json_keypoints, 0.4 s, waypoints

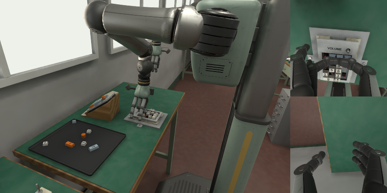R 414 -334 172, 0 0 -100, 1 100 0, 72, tips 0 -45 145, 23 44 147, 0 44 147, -23 44 147. L 356 18 32, 1 6 -100, -1 -100 -6, 0, tips 0 8 126, 23 -79 144, 0 -4 128, -23 -80 144. Base. Camera 51 759 479, 33 -85 -41, -93 -38 3
{"right": {"points": [414.5, -333.5, 292.0, 413.7, -379.7, 172.1, 414.2, -288.0, 171.9], "thumb": [0.0, -44.9, 145.1], "index": [23.0, 44.5, 146.9], "middle": [0.0, 44.5, 146.9], "ring": [-23.0, 44.0, 147.1]}, "left": {"points": [354.9, 10.6, 151.5, 356.1, 8.0, 31.1, 356.3, 27.9, 32.4], "thumb": [0.0, 8.0, 125.6], "index": [23.0, -79.3, 143.8], "middle": [0.0, -4.4, 127.9], "ring": [-23.0, -79.9, 143.9]}, "base": [0.0, 0.0, 0.000]}

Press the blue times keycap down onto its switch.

{"right": {"points": [415.6, -333.8, 291.7, 414.7, -380.0, 171.8, 415.2, -288.3, 171.6], "thumb": [0.0, -45.3, 145.1], "index": [23.0, 44.4, 146.8], "middle": [0.0, 44.5, 146.4], "ring": [-23.0, 44.6, 147.8]}, "left": {"points": [371.3, 50.3, 176.1, 372.2, 38.2, 55.1, 371.9, 77.8, 57.6], "thumb": [0.0, 21.6, 130.3], "index": [23.0, -100.1, 131.4], "middle": [0.0, -18.8, 130.6], "ring": [-23.0, -98.2, 132.7]}}
